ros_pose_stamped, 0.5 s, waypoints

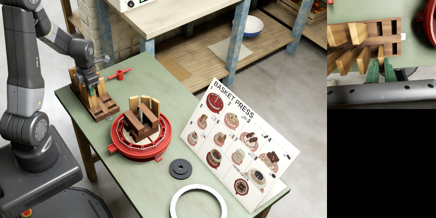R 365 166 127, 0 0 -100, 0 -100 0, 11. Base. Camera -5 -865 1210, 39 54 -75, 82 -58 1
pose: {position: {x: 0.3647, y: 0.1664, z: 0.1271}, orientation: {x: 1.000, y: -0.001, z: -0.002, w: 0.000}}
gripper: {position: 0.0109}
base: {forward: 0.0000, left: 0.0000, turn_left: 0.000}

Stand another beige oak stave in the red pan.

pose: {position: {x: 0.3752, y: 0.1416, z: 0.1864}, orientation: {x: 1.000, y: 0.021, z: -0.001, w: 0.000}}
gripper: {position: 0.0000}
base: {forward: -0.0001, left: 0.0000, turn_left: 0.000}
